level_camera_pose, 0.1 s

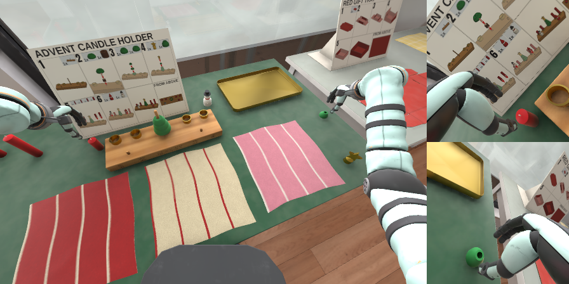R 470 439 473, 0 100 0, 24 0 97, 47, tips 13 10 104, 18 69 105, 4 69 105. L -419 390 312, 0 100 0, 28 0 -96, 43, tips 13 -12 105, 18 -67 106, 3 -67 105. Base. Head 0 42. Camera 497, 0 83 56, 100 0 0
R618610368500600500524500597047t500500500i500500500m500500500 L395598328500600500528500404043t500500500i500500500m500500500 B500500500 E500500

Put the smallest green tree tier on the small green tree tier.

R618611368500600500524500597047i500501500 Lt500501500
